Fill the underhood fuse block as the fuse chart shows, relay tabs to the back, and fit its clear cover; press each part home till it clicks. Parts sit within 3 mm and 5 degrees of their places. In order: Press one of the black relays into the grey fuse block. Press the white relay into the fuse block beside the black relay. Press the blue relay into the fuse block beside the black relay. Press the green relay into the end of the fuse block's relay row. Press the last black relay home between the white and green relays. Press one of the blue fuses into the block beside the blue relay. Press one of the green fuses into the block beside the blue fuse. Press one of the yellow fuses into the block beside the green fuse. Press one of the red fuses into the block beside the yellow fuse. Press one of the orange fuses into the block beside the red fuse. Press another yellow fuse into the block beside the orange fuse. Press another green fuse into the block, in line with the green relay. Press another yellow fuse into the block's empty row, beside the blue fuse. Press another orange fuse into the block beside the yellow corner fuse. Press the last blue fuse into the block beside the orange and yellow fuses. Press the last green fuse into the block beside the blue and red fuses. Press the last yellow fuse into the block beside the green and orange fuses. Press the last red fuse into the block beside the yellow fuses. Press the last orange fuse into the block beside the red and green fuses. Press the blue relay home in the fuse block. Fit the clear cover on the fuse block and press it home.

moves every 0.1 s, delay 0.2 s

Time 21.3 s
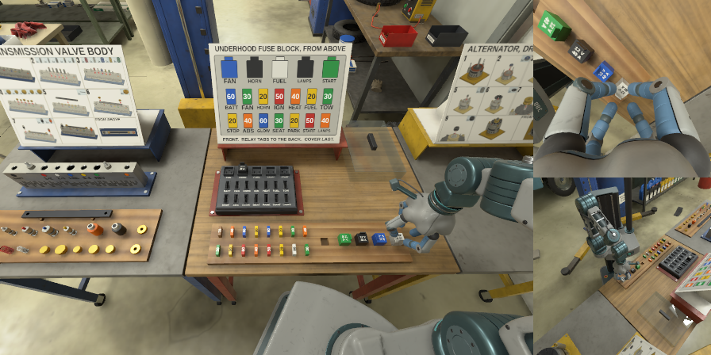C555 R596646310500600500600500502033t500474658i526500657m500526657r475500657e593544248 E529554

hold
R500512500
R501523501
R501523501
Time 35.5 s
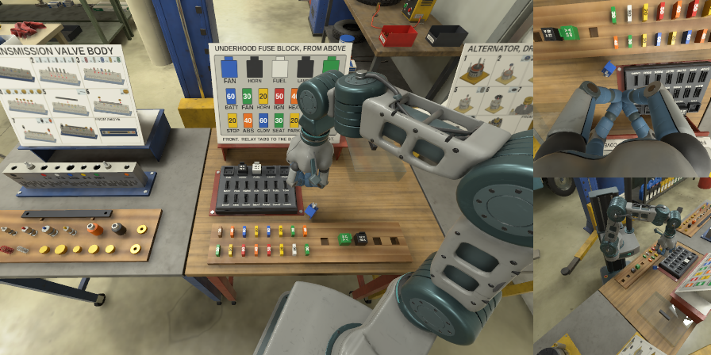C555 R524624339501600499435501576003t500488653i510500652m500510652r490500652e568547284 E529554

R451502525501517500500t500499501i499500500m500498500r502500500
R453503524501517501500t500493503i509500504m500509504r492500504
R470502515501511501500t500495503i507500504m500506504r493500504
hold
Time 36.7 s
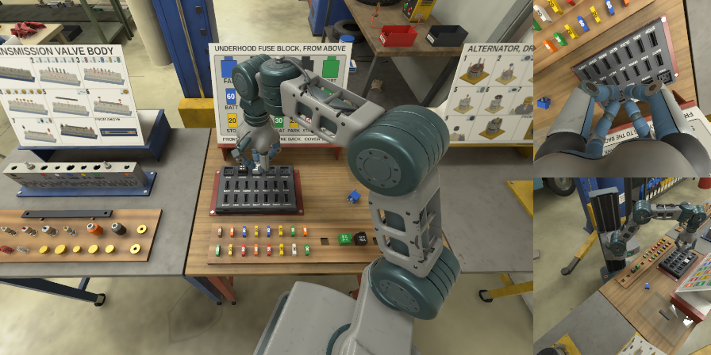C555 R496625354500600500467500594019t500481658i519500658m500519658r481500658e545555301 E529554

R543507497500484500500
R551509496500482500500t500497500
R553510495500483500500
R554510495500486500500
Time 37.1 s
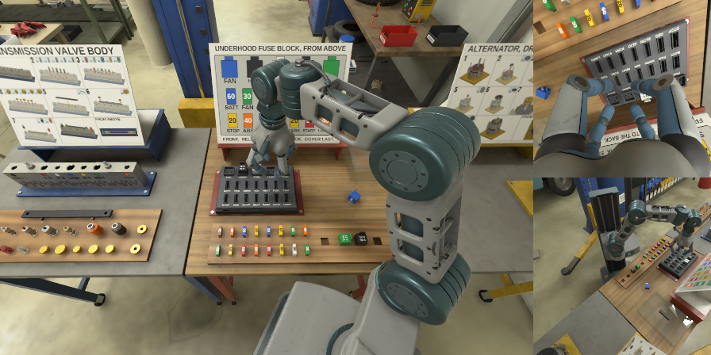C555 R507627353500600500451500587050t500466658i534500658m500534658r466500658e553553298 E529554

R554511495499490500500
R554512495499495500500
R553513496
R553514496
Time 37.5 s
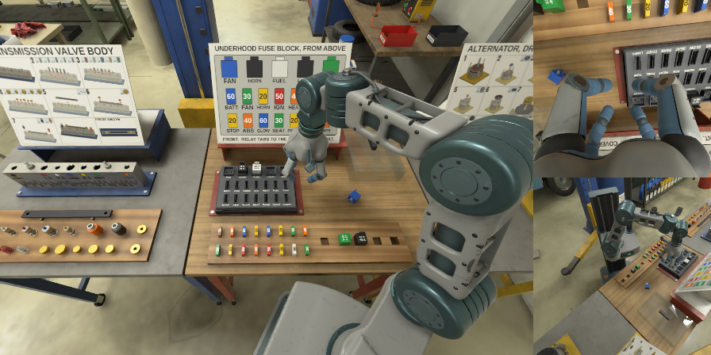C555 R530632351500600500434500575052t500464658i535500658m500536658r464500658e567550291 E529554

R553515496
R551517496
R549519495
R543522496
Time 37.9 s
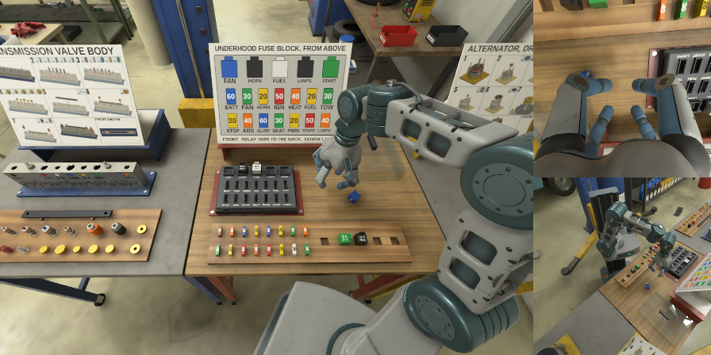C555 R552638349500600500433500574052t500464658i535500658m500536658r464500658e577549286 E529554

R536522497
R523520498
R512516499
R504510500
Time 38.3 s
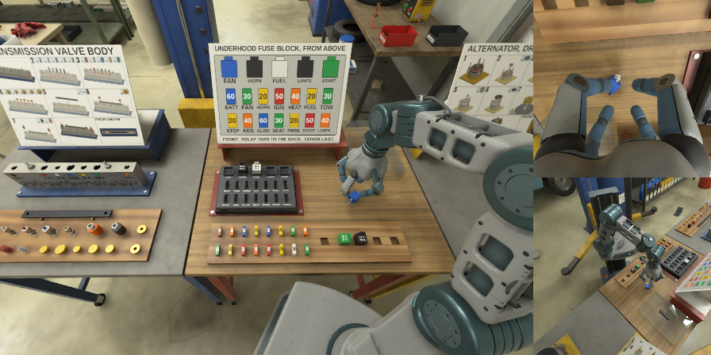C555 R571647348500600500433500574052t500464658i535500658m500536658r464500658e583550285 E529554

R502504500
hold
hold
hold
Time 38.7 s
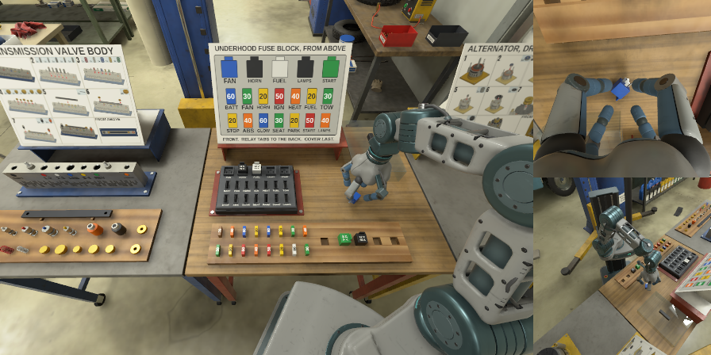C555 R574652348500600500433500575052t500464658i535500658m500536658r464500658e584551286 E529554

R500507498
R500514496501499500500
R500518497e501507503
R500518499
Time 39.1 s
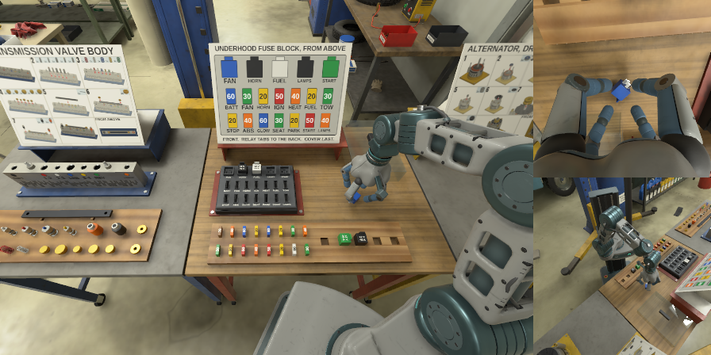C555 R574654347500600500433500574052t500464658i535500658m500536658r464500658e584551286 E529554

R500516500
R500512500
R500507500
hold
